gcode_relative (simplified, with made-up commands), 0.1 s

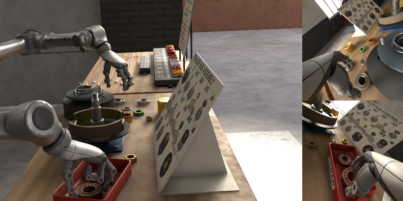R 615 -315 22, 0 0 -100, 86 51 0, 60, tips 12 13 134, 26 89 135, 7 88 136, -11 46 60. L 616 412 78, 0 0 -100, -87 50 0, 75, tips 11 -5 134, 26 -97 136, 7 -97 136, -11 -43 71. Base. Camera 789 -1104 487, -2 95 -30, 100 1 -4

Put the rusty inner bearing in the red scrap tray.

T1 G91 G1 X0.1 Y0.3 Z8.5 A0.0 B0.0 C0.0 S62.8
T1 M100 (thumb) 0.0 -0.9 -0.4
T1 M100 (ring) 0.0 0.1 1.3
T2 G91 G1 X-0.5 Y-0.4 Z-8.5 A0.0 B0.0 C0.0 S75.0
